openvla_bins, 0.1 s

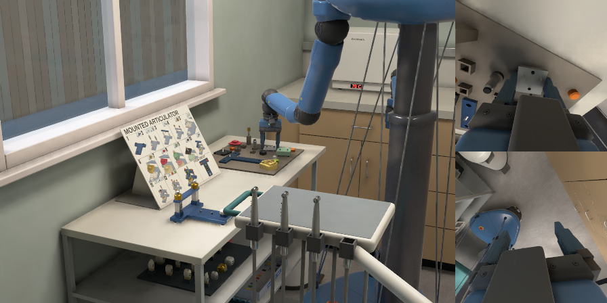R 777 -125 2739, 1 96 29, 82 -17 55, 94. L 188 -21 2623, 1 96 29, 99 4 -16, 55. Base. Camera 1563, -1 -96 -29

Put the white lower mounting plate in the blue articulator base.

128 128 128 128 128 128 255 128 125 127 128 128 128 134 128 128 128
